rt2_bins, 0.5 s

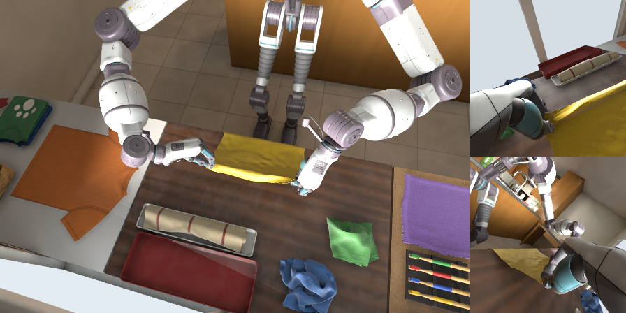R 711 -151 881, -4 47 -88, -45 78 43, 0, tips 20 53 153, 31 66 156, 6 61 155. L 710 165 876, -7 -26 -96, -100 7 5, 0, tips 21 -48 154, 31 -62 155, 6 -58 153. Base. Camera 1101 118 1812, -42 -17 -89, -26 96 -7

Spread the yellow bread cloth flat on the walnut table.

0 141 128 117 128 128 128 255 128 128 128 128 128 128 128 128 128 141 128 118 130 134 140 255 128 128 128 128 128 128 128 128 128 128 128 128
